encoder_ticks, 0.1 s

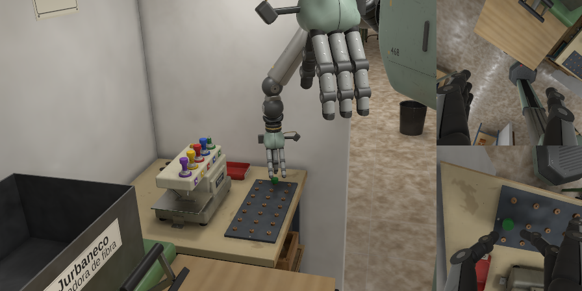R joints 43 84 -99 84 -35 3 10, 272 -611 75, 0 3 -100, 17 98 3, 36, tips 0 -27 144, 23 100 131, 0 26 146, -23 103 129. L joints -17 140 38 112 -78 47 -128, 443 300 624, 0 0 -100, 0 -100 0, 126, tips 0 76 145, 23 -74 147, 0 -74 147, -23 -74 147. Torso joints 922. Base. Camera 678 895 803, -12 -92 -37, -99 16 -7
2540,3009,925,3000,1655,2079,2162,36,0,-27,144,23,100,131,0,26,146,-23,103,129,1851,3639,2485,3324,1156,2584,593,126,0,76,145,23,-74,147,0,-74,147,-23,-74,147,922,0,0,2048

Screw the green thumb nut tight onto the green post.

2536,3002,924,2991,1661,2080,2157,36,0,-27,144,23,104,128,0,26,146,-23,103,128,1852,3639,2485,3324,1156,2584,594,126,0,76,145,23,-74,147,0,-74,147,-23,-74,147,922,0,0,2048
